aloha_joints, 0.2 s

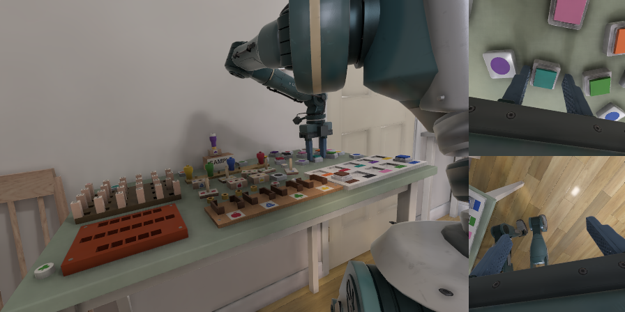R joints 106 63 -85 115 -74 105 -125, 384 -271 235, 0 0 -100, 0 -100 0, 110. L joints 101 42 -122 95 -83 64 -89, 484 229 20, 1 0 -100, 66 -75 1, 48. Torso joints 322. Base. Camera -361 210 211, 91 37 -20, 36 -93 -10
[1.769, 0.729, -2.136, 1.657, -1.452, 1.125, -1.554, 0.43, 1.856, 1.099, -1.478, 2.014, -1.298, 1.824, -2.186, 1.00, 0.322, 0.000, 0.000, 0.000]

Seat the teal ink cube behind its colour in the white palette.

[1.769, 0.729, -2.136, 1.657, -1.452, 1.126, -1.554, 0.25, 1.855, 1.099, -1.478, 2.014, -1.298, 1.824, -2.186, 1.00, 0.322, 0.000, 0.000, 0.000]
